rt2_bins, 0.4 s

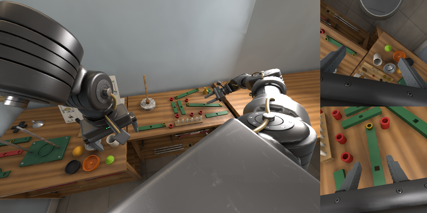R 410 -682 70, 38 60 -70, 84 -55 0, 53. L 317 -9 352, 0 0 -100, 0 100 0, 110. Camera 115 -43 691, 54 -35 -76, -54 -84 0

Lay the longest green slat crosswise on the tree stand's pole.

0 127 128 121 128 128 128 135 128 128 128 128 128 128 0
